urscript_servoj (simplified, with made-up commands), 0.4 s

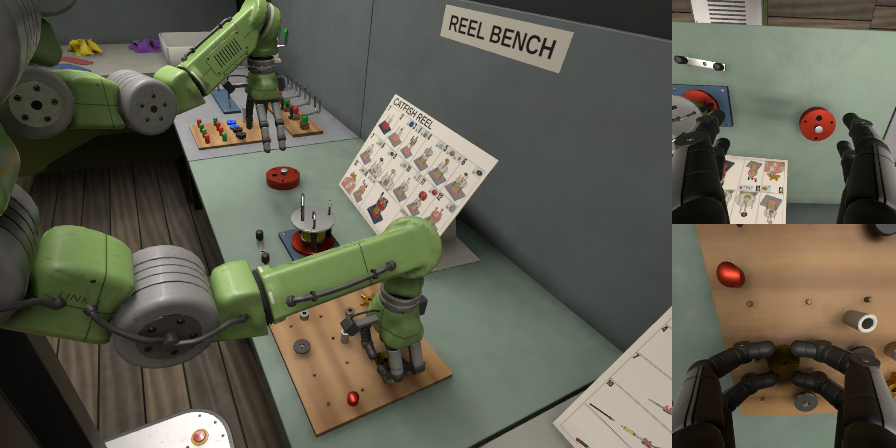R joints 0 -15 53 58 141 117 51, 475 -197 12, 0 0 -100, 0 100 0, 14, tips 19 -16 130, 18 14 131, -18 15 131, -18 -15 131. L joints 26 -18 81 55 108 162 -7, 444 373 199, 0 0 -100, -1 100 0, 126, tips 18 74 147, 18 -74 147, -18 -74 147, -18 74 147. Torso joints 780. Base. Camera 191 -527 588, 38 73 -57, 90 -42 6
right: servoj([0.0005, -0.2670, 0.9214, 1.0046, 2.4596, 2.0417, 0.8887])
right: rq_move(226)
right: set_thumb([0.019, -0.016, 0.130])
right: set_index([0.018, 0.014, 0.131])
right: set_middle([-0.018, 0.015, 0.131])
right: set_ring([-0.018, -0.015, 0.131])
left: servoj([0.4518, -0.3108, 1.4059, 0.9602, 1.8862, 2.8232, -0.1267])
left: rq_move(0)
left: set_thumb([0.018, 0.074, 0.147])
left: set_index([0.018, -0.074, 0.147])
left: set_middle([-0.018, -0.074, 0.147])
left: set_ring([-0.018, 0.074, 0.147])
set_torso([0.780])
set_base([0.000, 0.000, 0.0000])

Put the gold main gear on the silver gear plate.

right: servoj([0.0006, -0.2659, 0.9204, 1.0036, 2.4599, 2.0410, 0.8886])
right: rq_move(255)
right: set_thumb([0.019, -0.013, 0.129])
right: set_index([0.018, 0.008, 0.128])
right: set_middle([-0.018, 0.009, 0.128])
right: set_ring([-0.018, -0.009, 0.128])
left: servoj([0.4513, -0.3099, 1.4054, 0.9594, 1.8860, 2.8232, -0.1264])
